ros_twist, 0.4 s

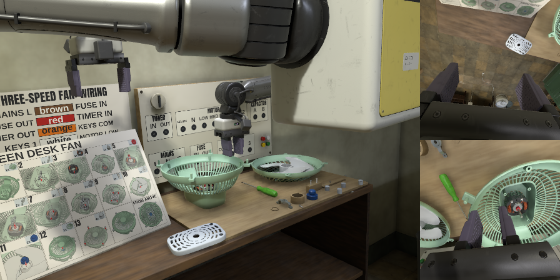R 472 -105 178, 0 0 -100, 13 99 0, 29. L 416 306 402, 0 0 -100, 0 -100 0, 94. Base. Camera -314 591 431, 77 -60 -20, -62 -78 -6

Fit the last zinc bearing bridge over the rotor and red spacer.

right_twist: {linear: {x: -0.169, y: -0.108, z: -0.063}, angular: {x: 0.00, y: 0.00, z: 0.12}}
right_gripper: {position: 0.029}
left_twist: {linear: {x: 0.000, y: 0.000, z: 0.000}, angular: {x: 0.00, y: 0.00, z: 0.00}}
left_gripper: {position: 0.094}
cmd_vel: {linear: {x: 0.000, y: 0.000}, angular: {z: 0.000}}
